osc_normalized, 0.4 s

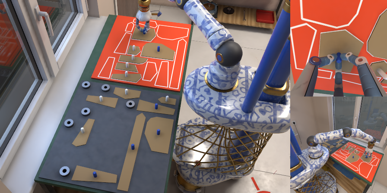R 523 -426 44, 0 1 -100, 29 96 1, 9, tips 0 -13 146, 12 7 146, -10 6 146. Base. Camera 229 1014 1233, 12 -61 -78, -98 -20 0

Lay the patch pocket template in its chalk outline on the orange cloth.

[0.000, 0.002, -0.014, 0.000, 0.000, 0.000, 0.84, 0.000, -0.099, 0.050, 0.129, 0.078, 0.077, -0.132, 0.068, 0.082, 0.000, 0.000, 0.000]
